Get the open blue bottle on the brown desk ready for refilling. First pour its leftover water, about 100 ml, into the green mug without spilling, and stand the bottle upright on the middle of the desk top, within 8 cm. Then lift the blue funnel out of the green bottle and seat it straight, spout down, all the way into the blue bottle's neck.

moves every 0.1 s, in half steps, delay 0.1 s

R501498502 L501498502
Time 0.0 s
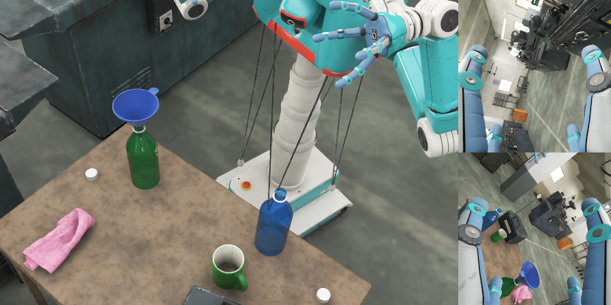C549 R484665536534507406407485466126t500427623i572500623m500572623r428500623e473730609 L552632429408506462467541585126t500573623i573500623m500427623r427500623e626695435

Lt500503499i503500499m500497499r497500499
Lt500512494i512500494m500488494r488500494
Lt500523485i523500485m500477485r477500485
Lt500526479i527500479m500473479r473500479
Lt500520482i521500481m500479481r479500481
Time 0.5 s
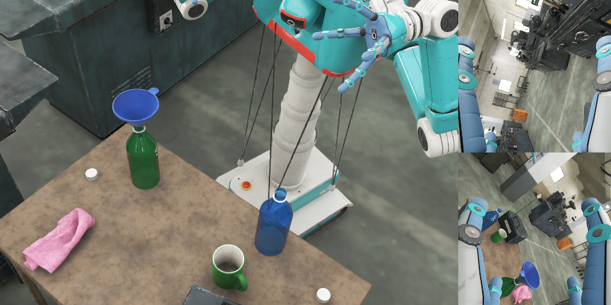C549 R484665536534507406407485466126t500427623i572500623m500572623r428500623e473730609 L552632429408506462467541585126t500594610i593500611m500407611r407500611e626695435

hold
Li505500494m500495494r495500494
hold
Lt500502498i503500497m500497497r497500497
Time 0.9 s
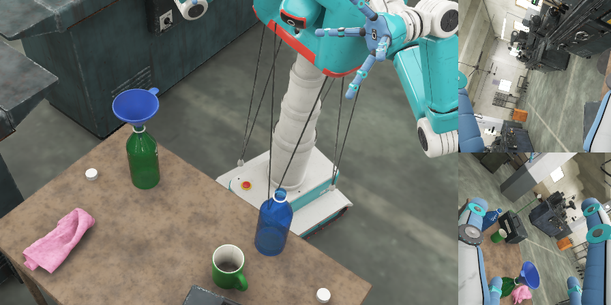C549 R484665536534507406407485466126t500427623i572500623m500572623r428500623e473730609 L552632429408506462467541585126t500604601i602500602m500398602r398500602e626695435

L499506498501500497500t500495504i498500502m500502502r502500502
L494520494501498494500i496500504m500504504r504500504
L486540490501496490500t500498502i496500504m500504504r504500504
L481554486500494488500t500490508i484500513m500516513r516500513
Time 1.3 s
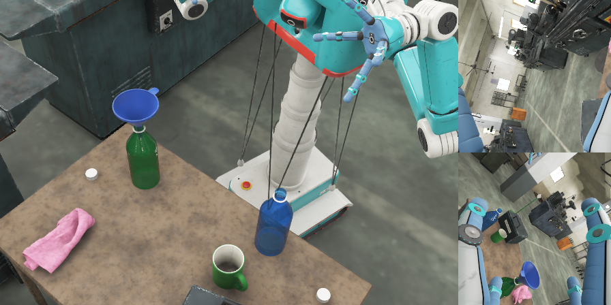C549 R484665536534507406407485466126t500427623i572500623m500572623r428500623e473730609 L551636428409509461468541585126t500599605i600500605m500400605r400500605e626696436

L479568485500494486500t500499500i501500500m500499500r499500500
L477582484501494483500t500501498i503500497m500497497r497500497
L476590482501494483500e510546520
L477596484499494484500e508552523
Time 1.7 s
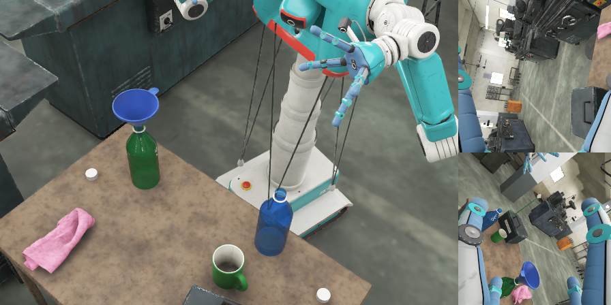C549 R484665536534507406407485466126t500427623i572500623m500572623r428500623e473730609 L546652424412520457469545584126t500596606i597500608m500403608r403500608e628703438

L481600486496494483500e511552528
L485600488496494483500e516552532
L490600492496496486500e520552537
L494602494497498488500e526554543
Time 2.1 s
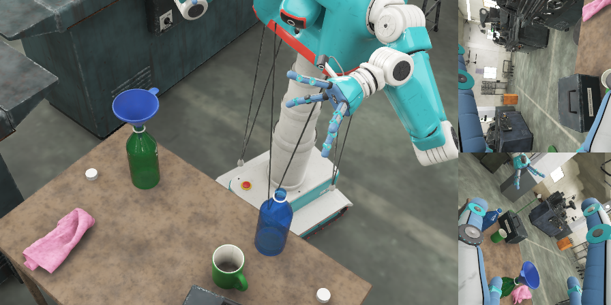C549 R484665536534507406407485466126t500427623i572500623m500572623r428500623e473730609 L542674420417529452471550581126t500597606i596500609m500404609r404500609e631714444

L497602495495500489500e529552548
L501602497495500489500e531550551
L507602500493500490500e534548556
L511602502493502493500e538544561
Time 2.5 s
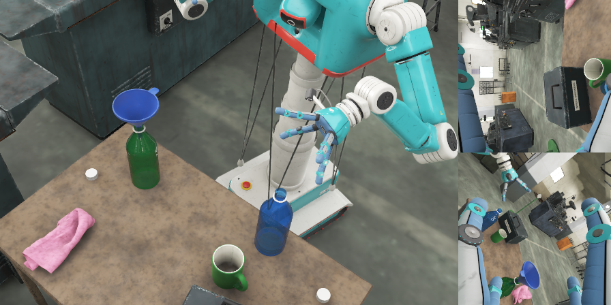C549 R484665536534507406407485466126t500427623i572500623m500572623r428500623e473730609 L541697419420534451475555579126t500597606i596500609m500404609r404500609e637725454

L513602506493504493500e542536564
L517602508493506493500e543528563
L521600510493506493500e544520560
L524596511493508493500e543512555
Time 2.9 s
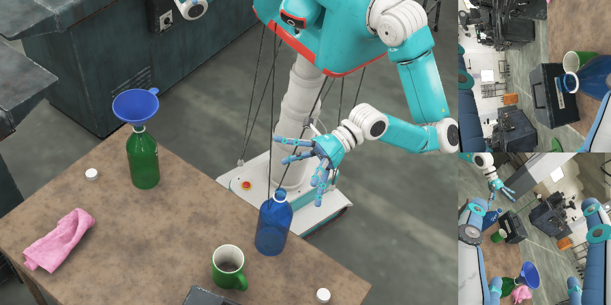C549 R484665536534507406407485466126t500427623i572500623m500572623r428500623e473730609 L544720420420536452480561577126t500597606i596500609m500404609r404500609e645733468

L524586511494508494500
L521576510497508495500
L518560510497506495500
L514544507498506497500
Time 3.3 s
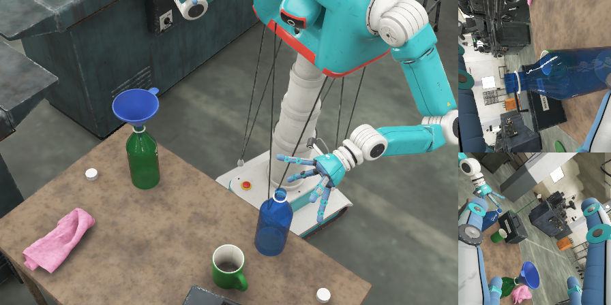C549 R484665537534507406407485466126t500427623i572500623m500572623r428500623e473730609 L549738422419537455487564575126t500597606i596500609m500404609r404500609e654734478

L509528503499504498500
hold
L501500502
hold
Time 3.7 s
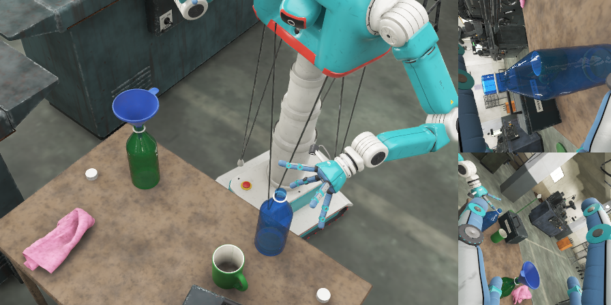C549 R484665536534507406407485466126t500427623i572500623m500572623r428500623e473730609 L550743422418538456490565575126t500597606i596500609m500404609r404500609e657733479

hold
hold
L500496500
L500494500
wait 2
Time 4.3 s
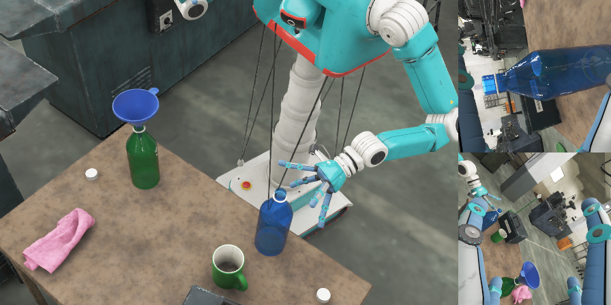C549 R484665536534507406407485466126t500427623i572500623m500572623r428500623e473730609 L550743423419538456490565575126t500597606i596500609m500404609r404500609e657733479

L500498500t500501499i505500495m500495495r495500495
L488510496t500491507i500500499m500500499r500500499
L475524490t500489509i496500502m500504502r504500502
L464538485t500490508i495500503m500505503r505500503
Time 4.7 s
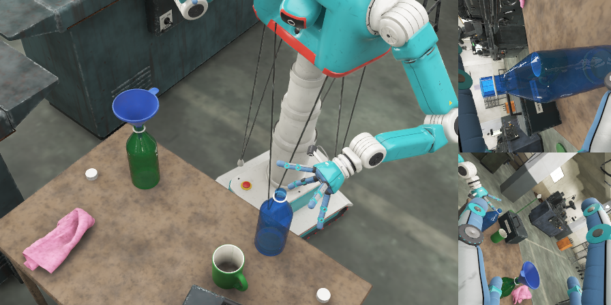C549 R484665537534507406407485466126t500427623i572500623m500572623r428500623e473730609 L548744422418538456490565575126t500592610i596500609m500404609r404500609e656734479

L456548481t500494505i499500500m500501500r501500500
L456552481t500496503i502500497m500498497r498500497
L462548482i503500496m500497496r497500496
L470538486i503500496m500497496r497500496
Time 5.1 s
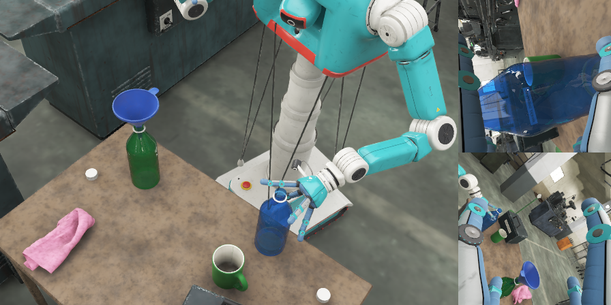C549 R484665536534507406407485466126t500427623i572500623m500572623r428500623e473730609 L540755417419538456489565575126t500584617i590500614m500410614r410500614e647738477

L479526490t500499500i508500493m500492493r492500493
L491512497t500490504i505500496m500495496r495500496
Lt500499500i512500489m500488489r488500489
Lt500502499i500500499m500500499r500500499
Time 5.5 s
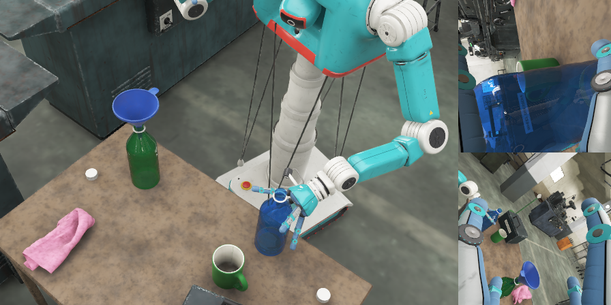C549 R484665536534507406407485466126t500427623i572500623m500572623r428500623e473730609 L536760415419537456489565575126t500578619i594500610m500406610r406500610e641740476

Li496500502m500504502r504500502
Li495500503m500505503r505500503
Li500500499m500493494r500500499
Li503500496m500486486r497500496
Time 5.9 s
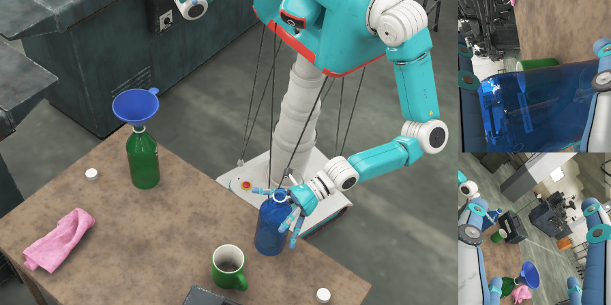C549 R484665536534507406407485466126t500427623i572500623m500572623r428500623e473730609 L536760415419538456489565575126t500582617i590500614m500409613r410500614e641740476

L500498500i504500496
Lt500499500i507500493m500495494r493500493
Lt500483507i495500504m500514512r505500504
Lt500467509i473500514m500532522r527500514
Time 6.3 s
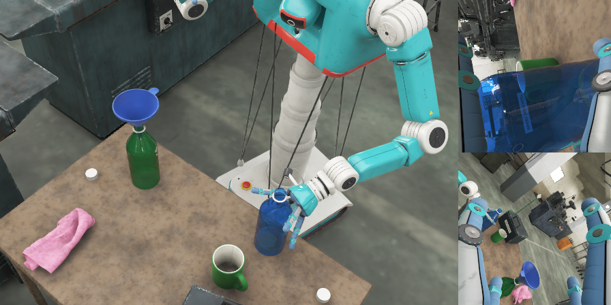C549 R484665536534507406407485466126t500427623i572500623m500572623r428500623e473730609 L536760415419538456489565575126t500581618i591500613m500400604r409500613e641740476

Lt500460506i458500516m500544522r542500516
Li464500511m500539514r536500511
Lt500526490i511500491m500496495r486500490
Lt500532487i524500486m500486490r481500487
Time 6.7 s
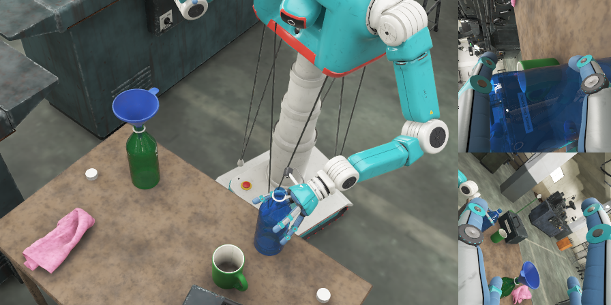C549 R484665537534507406407485466126t500427623i572500623m500572623r428500623e473730609 L536760415419538456489565575116t500560625i563500627m500431625r433500626e641740475

Lt500534485i527500484m500482488r479500486
Lt500509496i511500494m500491495r491500494
Lt500494504r496500498
Lt500498500i491500507m500508506r508500506
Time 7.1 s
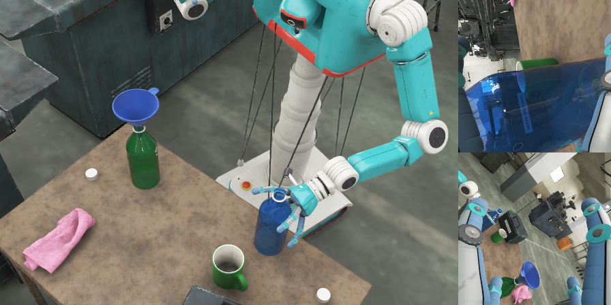C549 R484665537534507406407485466126t500427623i572500623m500572623r428500623e473730609 L536760415419538456489565575126t500589614i586500614m500415615r415500614e641740476

Lt500497501i489500507m500511507r510500507
Lt500491506i488500507m500512507r510500507
Lt500488508i487500504m500512504r511500505
Lt500488506i489500502m500512502r512500503
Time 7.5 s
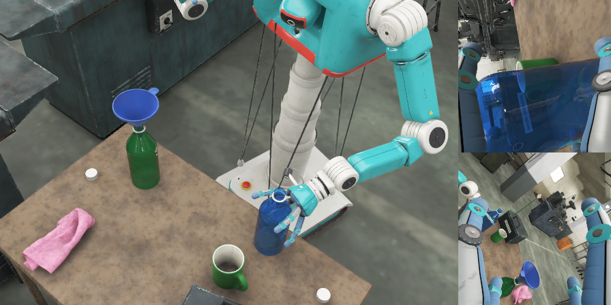C549 R484665536534507406407485466126t500427623i572500623m500572623r428500623e473730609 L536760415419538456489565575126t500581619i575500622m500426622r424500621e641740476

Lt500489503i489500501m500501501r511500502
Lt500491501i487500500m500497500r512500500
Lt500494500i488500500r499500500
Lt500492500i493500501r496500500
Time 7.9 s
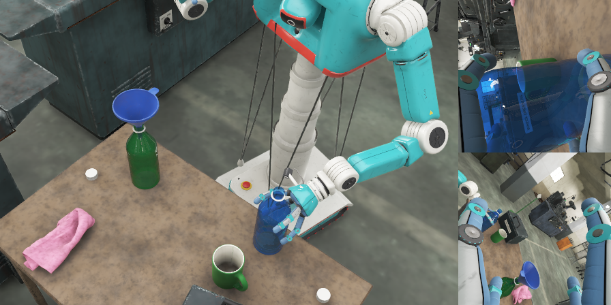C549 R484665536534507406407485466126t500427623i572500623m500572623r428500623e473730609 L536760415419538456489565575124t500567623i560500623m500429623r436500623e641740476

Lt500498501i498500501m500505501r507500501
Lt500497502i491500501m500513503r516500502
Lt500492503i483500501m500520505r523500502
Lt500490502i481500500m500516503r520500502
